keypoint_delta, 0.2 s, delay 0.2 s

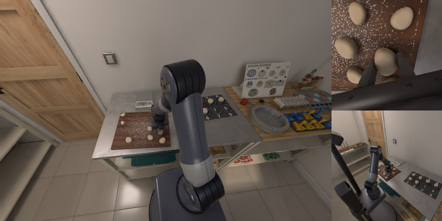R -38 671 411, 1 100 0, 93 -1 37, 43. Base. Head -10 48. Camera 706, 0 74 67, 100 0 0

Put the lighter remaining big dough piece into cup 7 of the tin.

R547452522503499504496499497 B500500500
